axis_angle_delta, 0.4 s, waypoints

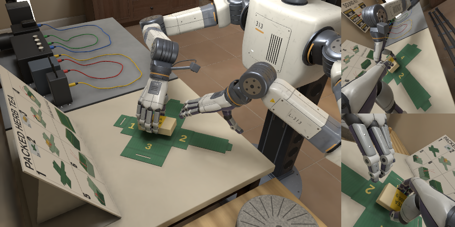R 550 6 844, 0 0 -100, 75 66 0, 53, tips 14 13 124, 21 81 125, 4 81 125, -12 81 122, -28 79 109. L 443 136 888, 0 0 -100, -50 86 0, 96, tips 15 37 106, 21 -130 107, 4 -130 109, -13 -131 105, -31 -124 85. Base. Camera 875 646 1462, -39 -67 -63, -87 50 1

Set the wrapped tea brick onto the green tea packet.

right position: 0.0 0.0 -2.0; rotation: -0.13 -0.78 -0.61 0.1; gripper: 3.8; thumb: 0.0 1.5 -0.2; index: 0.0 -0.7 -0.1; middle: 0.0 -0.5 -0.1; ring: 0.0 -0.3 0.0; little: 0.0 -0.1 0.0
left position: 0.0 0.0 0.0; rotation: -0.31 -0.48 0.82 0.1; thumb: 0.0 0.0 0.0; index: 0.0 0.0 0.0; middle: 0.0 0.1 0.0; ring: 0.0 0.0 0.0; little: 0.0 0.0 -0.1
